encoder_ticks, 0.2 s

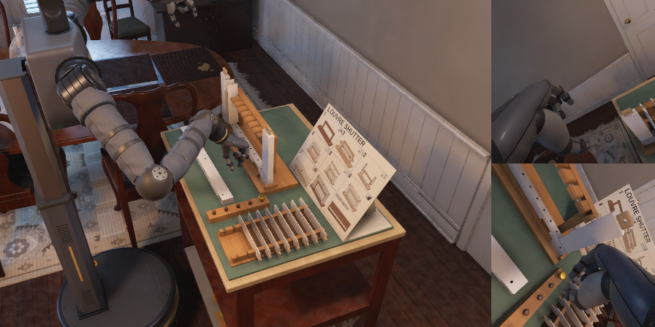R joints 31 58 -50 117 32 -70 32, 491 -277 189, -1 -24 -97, 96 28 -8, 6, tips 15 32 124, 16 62 125, 7 43 74, -10 40 66, -22 39 60. L joints 91 74 -72 131 53 -75 62, 518 285 493, 35 2 -94, -94 -5 -35, 43, tips 15 -7 124, 15 -86 125, 6 -43 74, -10 -40 66, -22 -39 59. Torso joints 900. Base. Camera 47 -1435 1191, 30 72 -63, 92 -39 -1
2401,2704,1484,3383,2408,1254,2414,6,15,32,124,16,62,125,7,43,74,-10,40,66,-22,39,60,3087,2889,1229,3538,2653,1191,2756,43,15,-7,124,15,-86,125,6,-43,74,-10,-40,66,-22,-39,59,900,0,0,2048

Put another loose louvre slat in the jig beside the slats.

2348,2800,1530,3317,2561,1396,2378,6,15,33,124,15,63,125,7,43,74,-10,40,65,-22,39,60,3087,2889,1229,3538,2652,1191,2755,43,15,-7,124,15,-86,125,6,-43,74,-10,-40,66,-22,-39,59,900,0,0,2048
